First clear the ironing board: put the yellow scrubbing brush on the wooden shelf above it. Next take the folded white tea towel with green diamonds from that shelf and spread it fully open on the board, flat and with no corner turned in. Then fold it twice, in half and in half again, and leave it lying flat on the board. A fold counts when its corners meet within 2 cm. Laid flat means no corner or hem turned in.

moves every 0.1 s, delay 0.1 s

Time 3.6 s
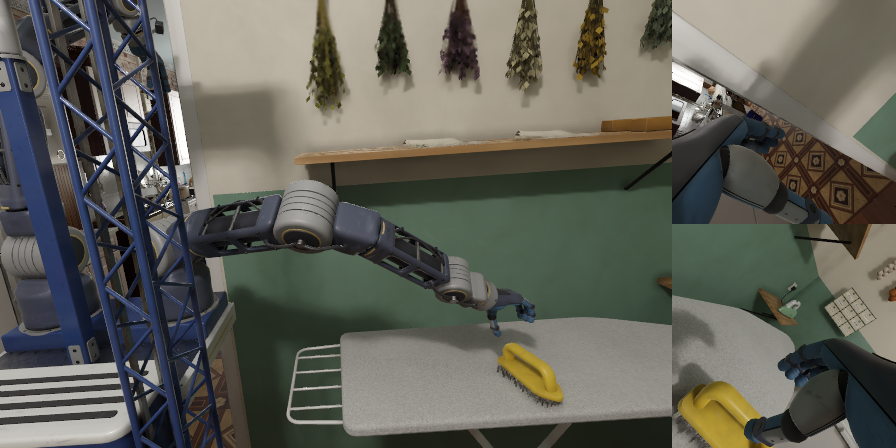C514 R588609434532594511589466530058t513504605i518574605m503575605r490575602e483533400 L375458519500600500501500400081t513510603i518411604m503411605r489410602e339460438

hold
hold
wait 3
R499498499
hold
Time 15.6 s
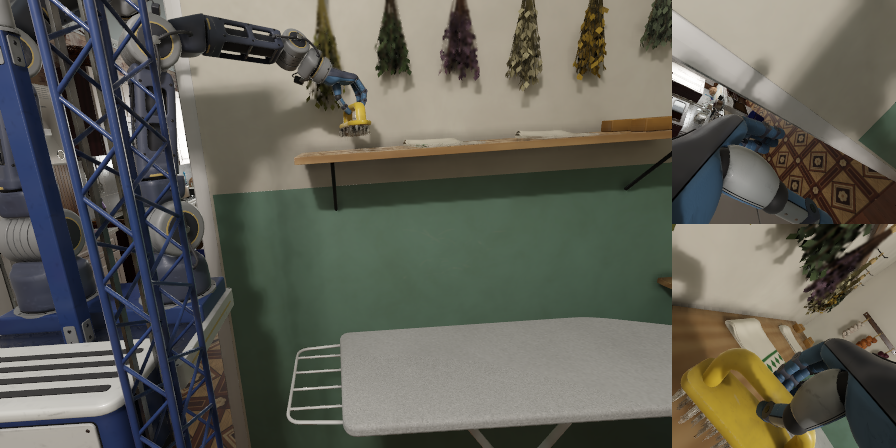C514 R510482510532594511589466531018t512522604i517552605m504552604r489552602e409450442 L375448519500600500501500400081t513510603i518411604m503411605r489410602e339450438

R497509525
R498513516
R498515508
R499516502
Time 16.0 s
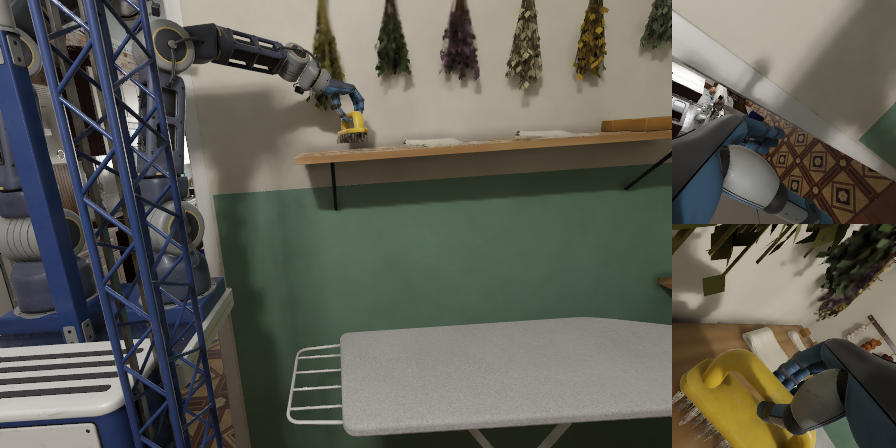C514 R509487520532594511589466531018t512522604i518552605m504552604r489553601e412451449 L375448519500600500501500400081t513510603i518411604m503411605r489410602e339450438

R499513499
hold
hold
hold
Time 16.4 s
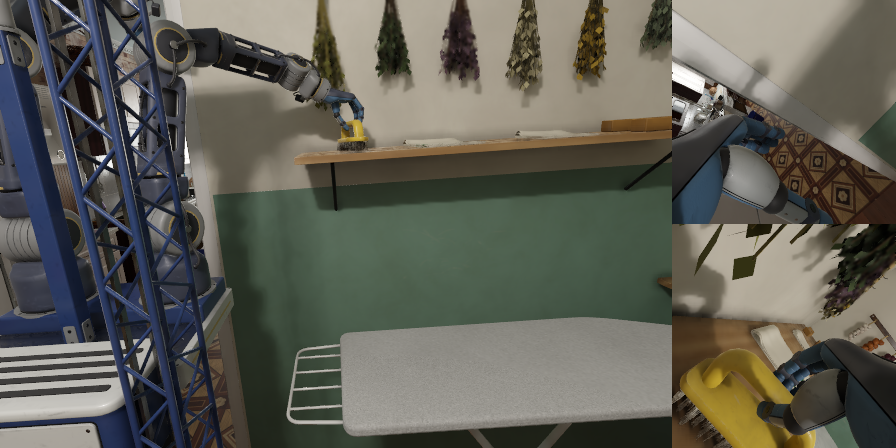C514 R509492521532594511589466531018t512522604i518552605m504552604r489553601e412451450 L375448519500600500501500400081t513510603i518411604m503411605r489410602e339450438

hold
R500499498
R500499497
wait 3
R500499498t501508498i500496499m500498499r500499500
Rt500501500i500499500m500499500r500499500
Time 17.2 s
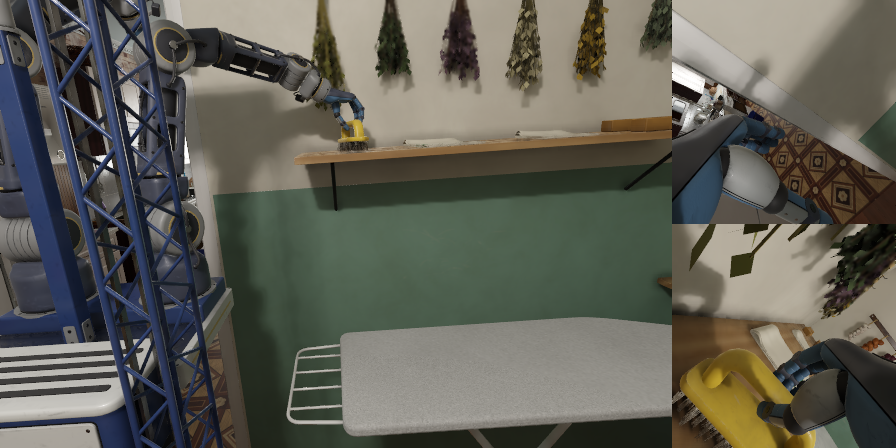C514 R509492521532594511589466531018t512522604i518552605m504552604r489553601e412451450 L375448519500600500501500400081t513510603i518411604m503411605r489410602e339450438

Rt500498500i500502500m500502500r500502500
Rt500496500i500504500m500504500r500504500
Rt500492500i500511500m500511500r500509500
Rt500484499i500517500m500517500r500517500
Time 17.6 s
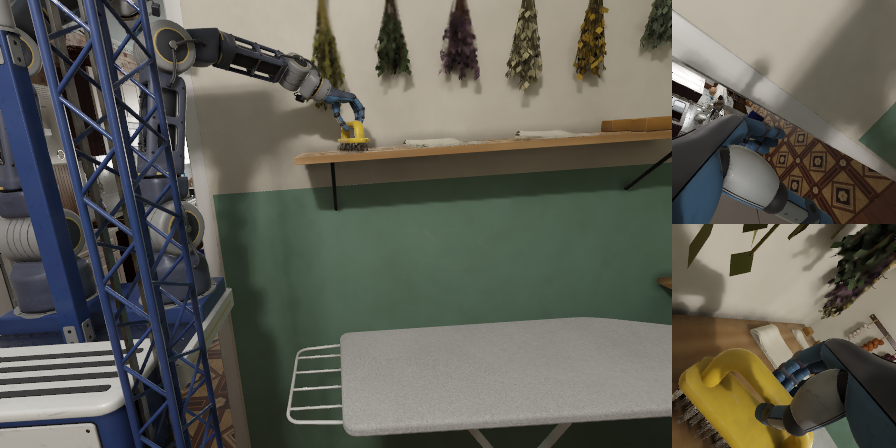C514 R509492521532594511589466531025t512518604i518555605m504555605r489556602e412451450 L375448519500600500501500400081t513510603i518411604m503411605r489410602e339450438

Rt500484499
Rt500493500m500508500r500509500
Rt500501500
hold
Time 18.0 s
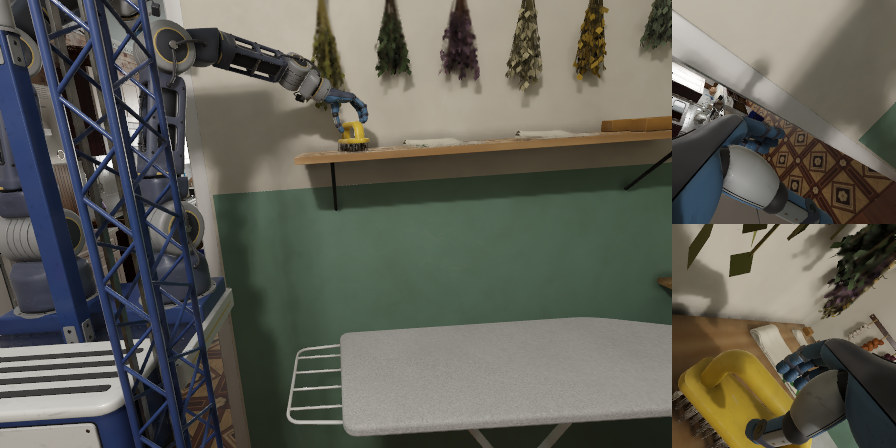C514 R509492521532594511589466531055t512504604i518571605m504571605r489571602e412451450 L375448519500600500501500400081t513510603i518411604m503411605r489410602e339450438

hold
hold
hold
R500491498
R502482497
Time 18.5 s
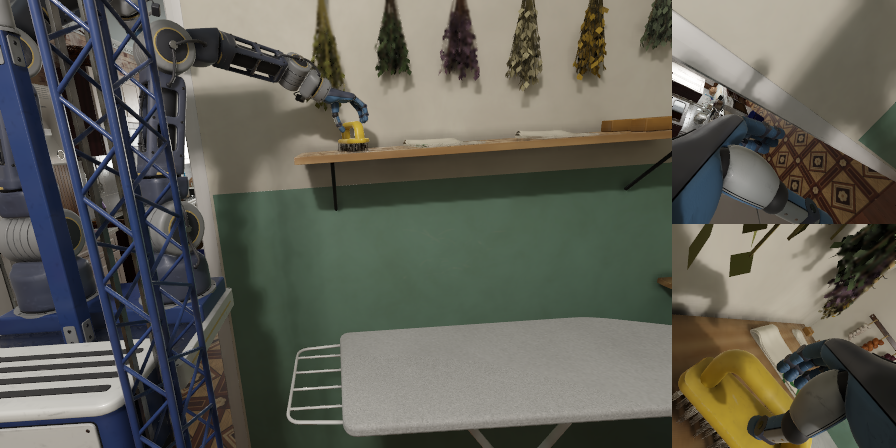C514 R509492521532594511589466531052t512507604i518571605m504571605r489572602e412451450 L375448519500600500501500400081t513510603i518411604m503411605r489410602e339450438

R507474494
R514472492500501501500
R528480487500504502500
R540492483499507503500
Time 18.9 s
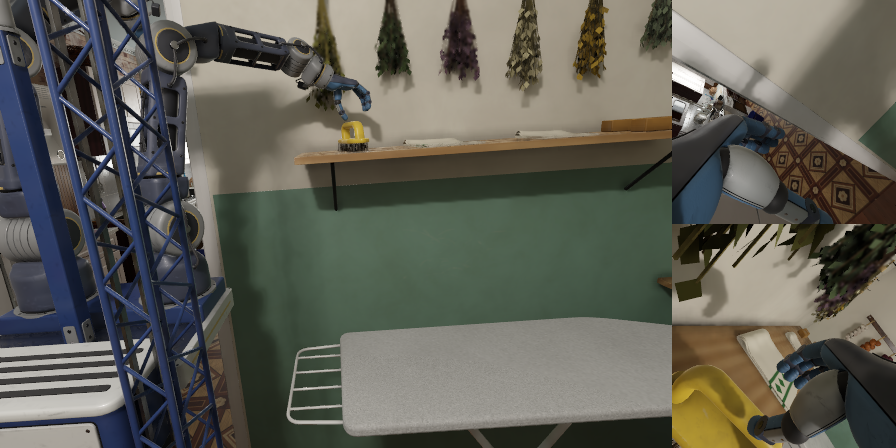C514 R514481518531594510590467530052t512507604i518571605m504571605r489572602e416452453 L375448519500600500501500400081t513510603i518411604m503411605r489410602e339450438

R547499481499508504500
R548503482499508504500
R546507483499507504500
R543511486499505504500
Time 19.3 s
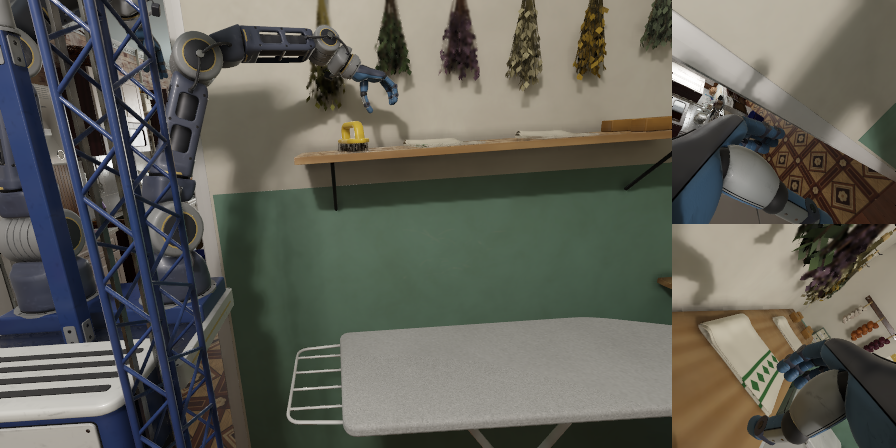C514 R532481512527596506594472520052t512507604i518571605m504571605r489572602e426456461 L375448519500600500501500400081t513510603i518411604m503411605r489410602e339450438

R540515489499504505500
R539517491498503505500
R538518491498503504500
R535517492498503504500
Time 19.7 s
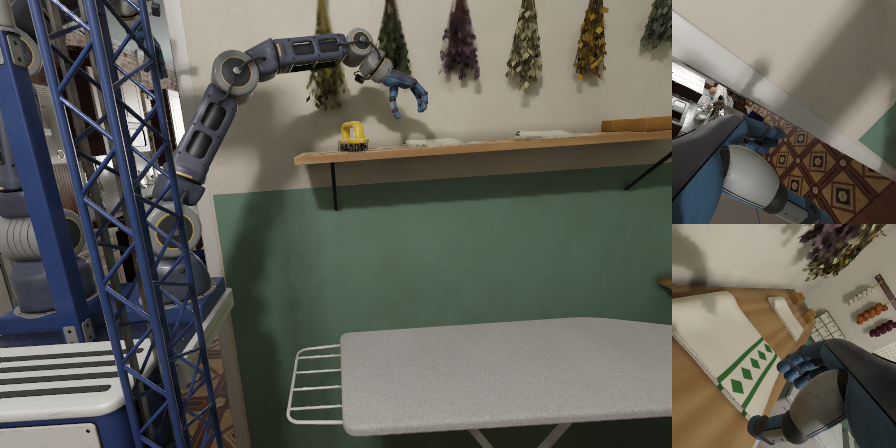C514 R552489508519598501597481515052t512507604i518571605m504571605r489572602e449469469 L375448519500600500501500400081t513510603i518411604m503411605r489410602e339450438

R527513493499502503500
R518509495499502502500
R508503497
R502500498
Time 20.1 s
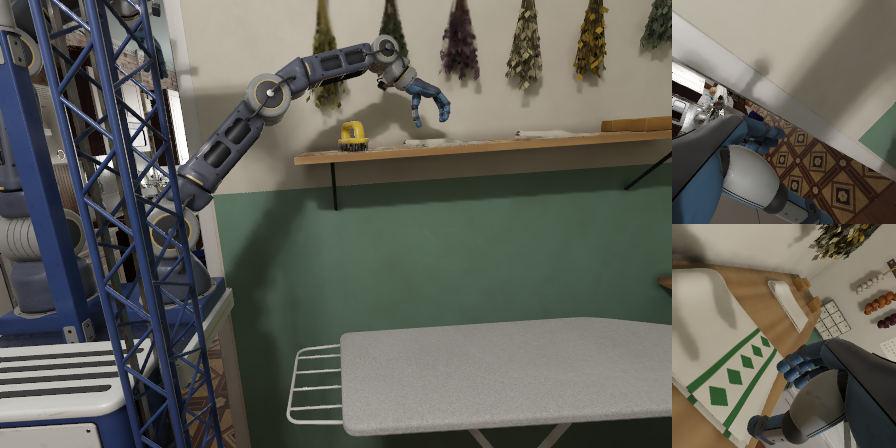C514 R563494506515599499598486512052t512507604i518571605m504571605r489572602e460478471 L375448519500600500501500400081t513510603i518411604m503411605r489410602e339450438

hold
hold
hold
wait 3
R498499499
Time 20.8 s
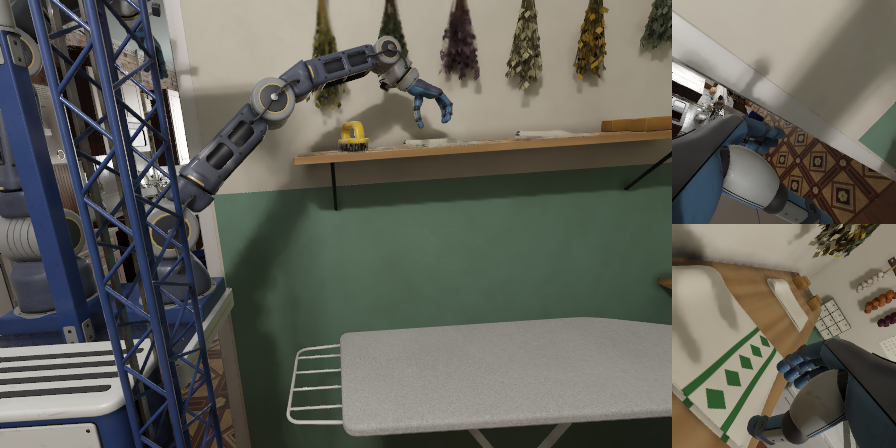C514 R563495506515599498598486511052t512507604i518571605m504571605r489572602e461479471 L375448519500600500501500400081t513510603i518411604m503411605r489410602e339450438

hold
hold
hold
R501502498500498501500
R503506498500496503500
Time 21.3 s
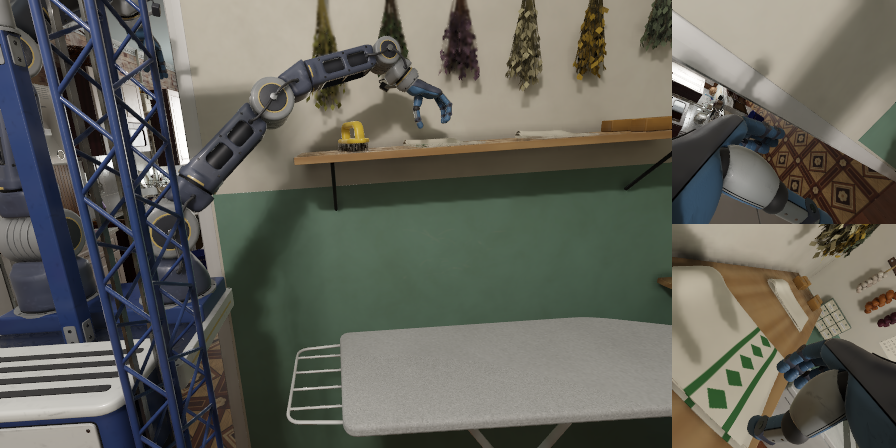C514 R563495506515599498598486512052t512507604i518571605m504571605r489572602e461479471 L375448519500600500501500400081t513510603i518411604m503411605r489410602e339450438

R504510498500494503500
R504512499501493503500
R504512499501493504500
R504512499500493504500
